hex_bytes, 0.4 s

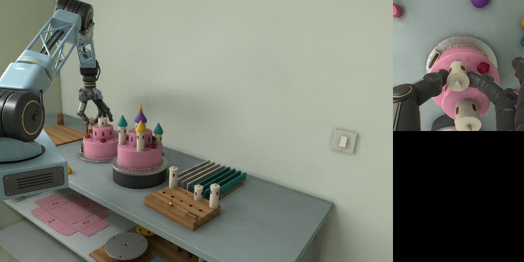R -524 482 1648, 2 100 1, 70 -2 72, 26, tips 0 -26 175, 30 95 176, 0 23 177, -30 96 176. Base. Camera 658, 2 29 96, 100 -6 0

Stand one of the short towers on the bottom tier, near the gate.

7FB7FC885800800800ED6800800800800800800800800800800800800800800800
